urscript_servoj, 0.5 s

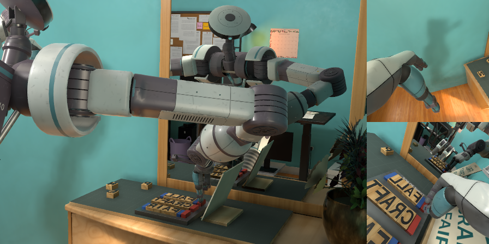R joints 105 75 -108 112 34 -39 66, 670 -411 65, 6 0 -100, 100 2 6, 0, tips 21 43 151, 25 68 153, 9 55 91. L joints 98 57 -41 114 65 -99 43, 700 305 486, 0 0 -100, -100 0 0, 119, tips 22 14 152, 30 -130 154, 6 -130 154. Torso joints 448. Camera -968 -748 649, 95 24 -17, 25 -97 3
servoj([1.8301, 1.3078, -1.8853, 1.9484, 0.6002, -0.6758, 1.1539]) # right
rq_move(255) # right
set_thumb([0.021, 0.043, 0.151]) # right
set_index([0.025, 0.068, 0.153]) # right
set_middle([0.009, 0.055, 0.091]) # right
servoj([1.7104, 0.9927, -0.7207, 1.9896, 1.1324, -1.7288, 0.7463]) # left
rq_move(0) # left
set_thumb([0.022, 0.014, 0.152]) # left
set_index([0.030, -0.130, 0.154]) # left
set_middle([0.006, -0.130, 0.154]) # left
set_torso([0.448])

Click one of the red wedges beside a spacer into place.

servoj([1.8437, 1.2594, -1.9097, 1.8786, 0.7455, -0.6898, 1.0521]) # right
set_thumb([0.022, 0.050, 0.150]) # right
set_index([0.025, 0.066, 0.152]) # right
set_middle([0.009, 0.054, 0.088]) # right
servoj([1.7090, 0.9931, -0.7212, 1.9900, 1.1316, -1.7278, 0.7465]) # left
set_torso([0.447])
